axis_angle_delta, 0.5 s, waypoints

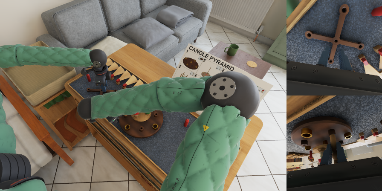R 552 197 842, 68 -19 -71, 27 96 0, 14. L 614 408 808, 0 0 -100, 81 59 0, 27. Camera 245 -160 1566, 48 38 -79, 63 -77 2

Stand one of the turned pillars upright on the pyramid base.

right position: 0.0 0.0 0.0; rotation: 0.34 0.88 0.31 0.1; gripper: 2.9
left position: 0.0 0.0 0.0
